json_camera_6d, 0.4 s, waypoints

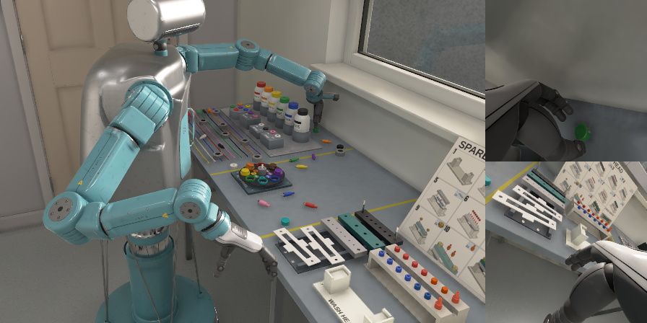R 3 246 995, -1 89 45, 100 1 1, 96, tips 15 -12 123, 23 106 124, 6 106 125. L 303 -163 1846, -1 89 45, -22 43 -87, 43, tips 15 -18 124, 24 -76 126, 6 -76 126. Base. Camera 725, 1 -89 -45
{"right": {"position": [0.003, 0.246, 0.995], "rotation": [-0.010, -0.448, 0.894, 1.000, 0.007, 0.015], "gripper": 0.096, "thumb": [0.015, -0.012, 0.123], "index": [0.023, 0.106, 0.124], "middle": [0.006, 0.106, 0.125]}, "left": {"position": [0.303, -0.163, 1.846], "rotation": [0.976, 0.107, -0.188, -0.216, 0.435, -0.874], "gripper": 0.043, "thumb": [0.015, -0.018, 0.124], "index": [0.024, -0.076, 0.126], "middle": [0.006, -0.076, 0.126]}, "base": [0.000, 0.000, 0.000]}

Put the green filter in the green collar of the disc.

{"right": {"position": [0.003, 0.246, 0.995], "rotation": [-0.010, -0.448, 0.894, 1.000, 0.006, 0.015], "gripper": 0.096, "thumb": [0.015, -0.012, 0.123], "index": [0.023, 0.105, 0.124], "middle": [0.006, 0.106, 0.125]}, "left": {"position": [0.302, -0.158, 1.848], "rotation": [0.976, 0.106, -0.190, -0.217, 0.438, -0.872], "gripper": 0.041, "thumb": [0.015, -0.021, 0.124], "index": [0.024, -0.074, 0.126], "middle": [0.006, -0.073, 0.126]}, "base": [0.000, 0.000, 0.000]}
